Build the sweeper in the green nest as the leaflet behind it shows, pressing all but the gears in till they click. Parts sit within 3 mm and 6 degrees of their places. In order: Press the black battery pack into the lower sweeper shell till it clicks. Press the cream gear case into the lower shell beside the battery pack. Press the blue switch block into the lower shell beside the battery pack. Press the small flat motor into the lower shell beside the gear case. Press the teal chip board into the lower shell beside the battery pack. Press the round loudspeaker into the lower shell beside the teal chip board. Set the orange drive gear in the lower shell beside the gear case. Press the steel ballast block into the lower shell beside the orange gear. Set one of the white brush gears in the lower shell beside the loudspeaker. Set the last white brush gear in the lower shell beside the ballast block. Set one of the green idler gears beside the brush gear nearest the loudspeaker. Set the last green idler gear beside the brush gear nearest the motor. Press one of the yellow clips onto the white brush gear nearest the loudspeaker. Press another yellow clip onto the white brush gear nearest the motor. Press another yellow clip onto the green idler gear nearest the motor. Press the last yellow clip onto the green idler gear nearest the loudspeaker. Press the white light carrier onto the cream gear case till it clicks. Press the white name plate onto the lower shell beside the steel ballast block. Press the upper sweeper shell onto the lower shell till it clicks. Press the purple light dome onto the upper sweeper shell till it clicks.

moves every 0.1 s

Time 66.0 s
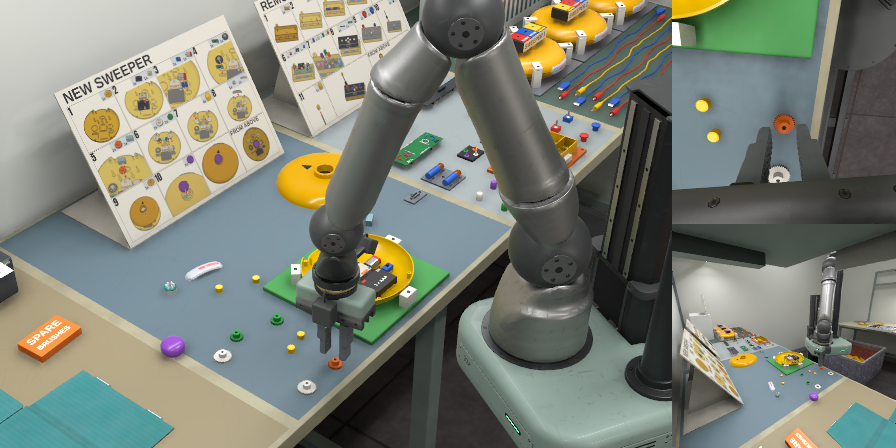C535 R503770552500600500589500453023e540629548

R500513500
R500507500
hold
hold
R500500500500500500477
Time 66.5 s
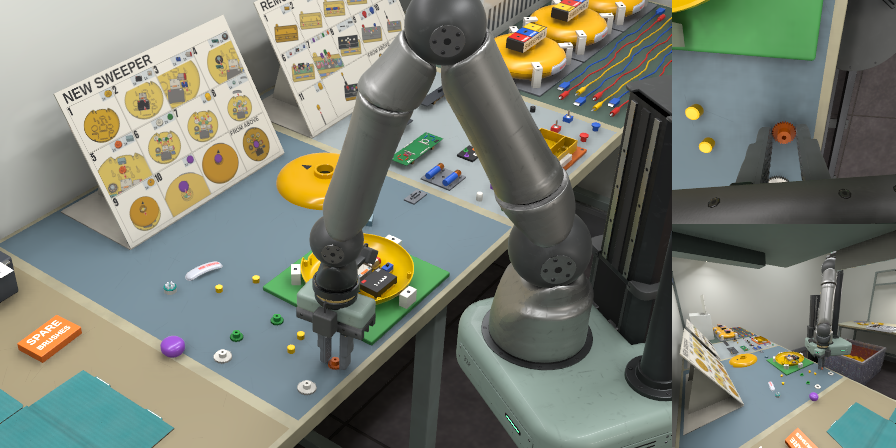C535 R503773552500600500589500454023e536630548

hold
hold
hold
R500499500
R500493500
R500486501500499500500
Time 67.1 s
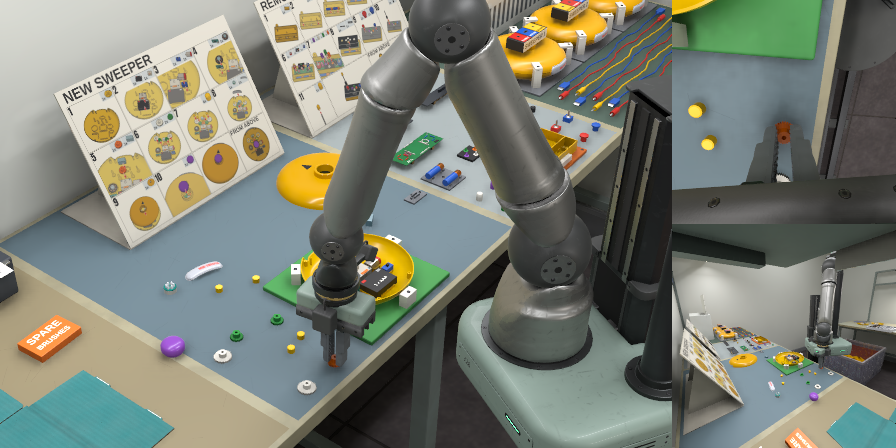C535 R503771552500600500589500454011e537630548

R501475505500496500500
R501468512500491499500
R503475527500481499500
R503488541500471500500
R504497546500467500500
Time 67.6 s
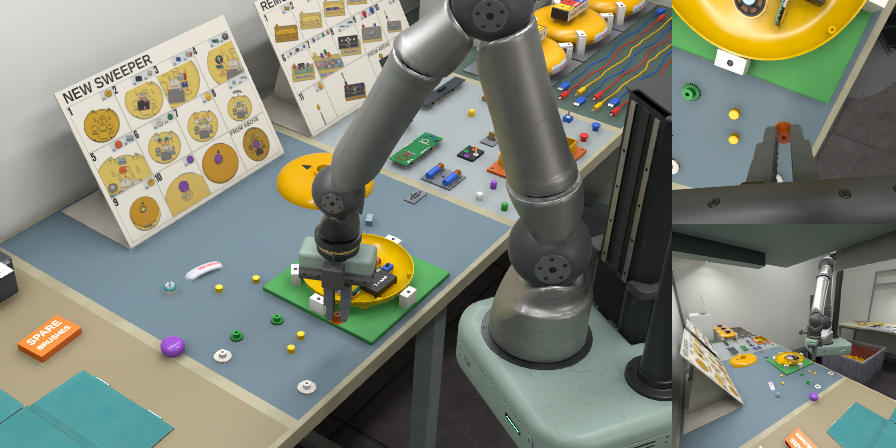C535 R503760566500600499599500487011e550625553

R505500546501466500500
R505500546501466500500
R504500546500466500500e499503524
R504500547500466500500e499504526
R504501547501466500500
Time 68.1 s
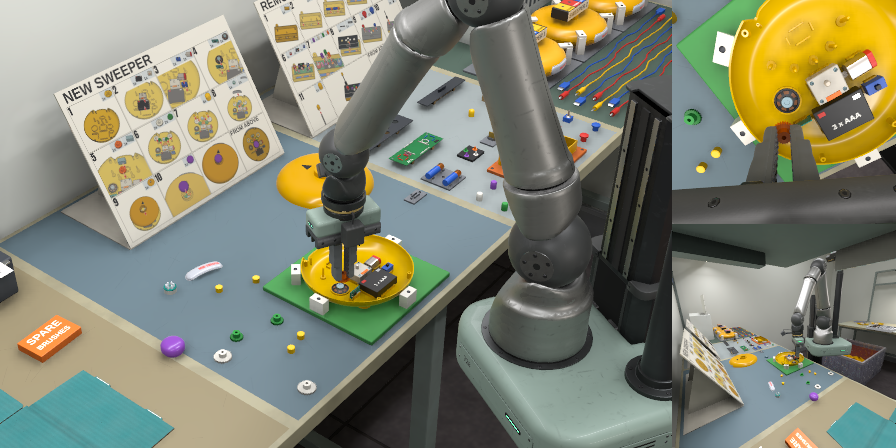C535 R505760591500600499587500549011e550626566

R504502543501468500500
R504503538500471500500
R503505527500479500500
R501507515501489500500
R500505506501496500500
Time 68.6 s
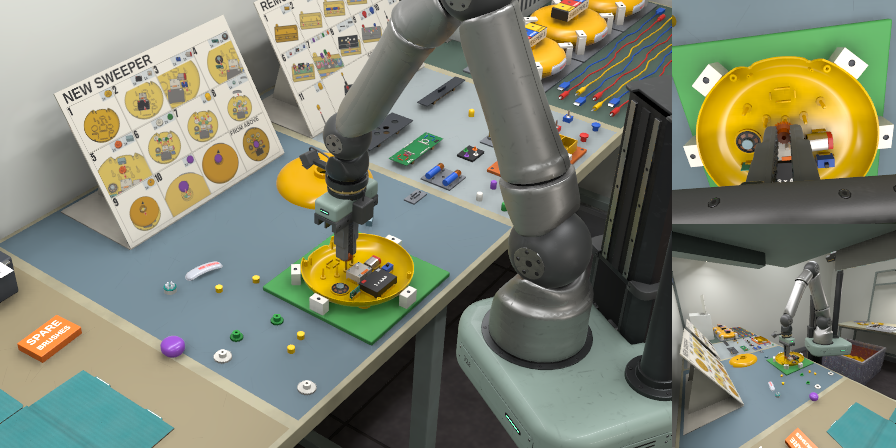C535 R507763606500600500562500578011e548629576

hold
hold
hold
R500505500
R500509500
R500512500
